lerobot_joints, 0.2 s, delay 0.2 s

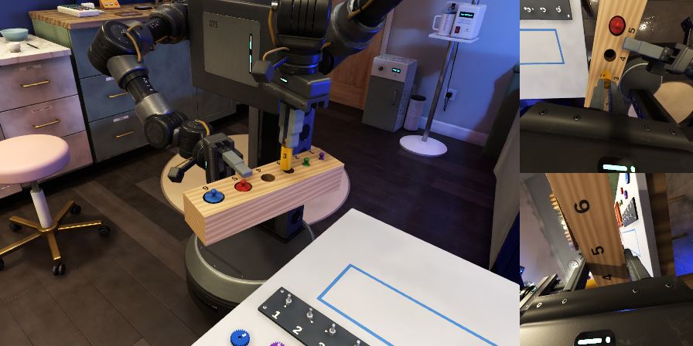R joints 91 -21 -130 81 34 -29 -167, 454 360 111, 26 96 -4, -7 -3 -100, 61. L joints -17 132 27 123 -66 36 134, 396 408 207, 0 -4 -100, -23 -97 4, 9. Torso joints 554. Camera 877 751 482, -66 -56 -51, -66 75 3
{"right_j1.pos": 90.8, "right_j2.pos": -21.3, "right_j3.pos": -130.3, "right_j4.pos": 80.8, "right_j5.pos": 33.6, "right_j6.pos": -28.9, "right_j7.pos": -167.5, "right_grip.pos": 55, "left_j1.pos": -17.4, "left_j2.pos": 132.1, "left_j3.pos": 26.6, "left_j4.pos": 122.8, "left_j5.pos": -65.9, "left_j6.pos": 35.7, "left_j7.pos": 134.2, "left_grip.pos": 8, "t1.pos": 554.1}

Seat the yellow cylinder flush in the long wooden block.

{"right_j1.pos": 90.4, "right_j2.pos": -21.2, "right_j3.pos": -130.3, "right_j4.pos": 80.8, "right_j5.pos": 34.6, "right_j6.pos": -29.0, "right_j7.pos": -167.8, "right_grip.pos": 45, "left_j1.pos": -16.4, "left_j2.pos": 131.3, "left_j3.pos": 26.1, "left_j4.pos": 124.3, "left_j5.pos": -66.3, "left_j6.pos": 35.4, "left_j7.pos": 134.6, "left_grip.pos": 7, "t1.pos": 554.4}
